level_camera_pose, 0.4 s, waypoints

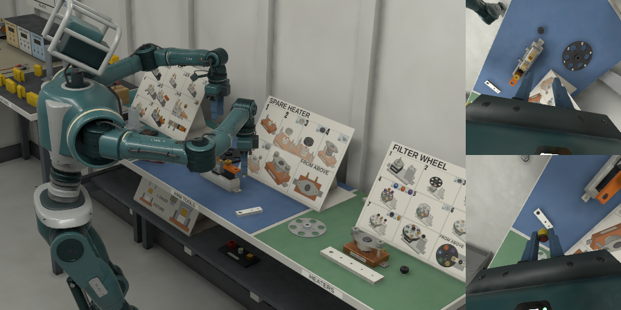R 48 1028 2138, 0 100 0, 2 0 100, 20. L -44 958 2441, 1 100 0, 42 0 91, 38. Base. Camera 1193, 0 42 91, 100 -1 0
R512757785500600500502500600020 L489740860501600500542500591038 B500500500

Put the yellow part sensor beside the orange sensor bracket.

R509757803500600500454500589000
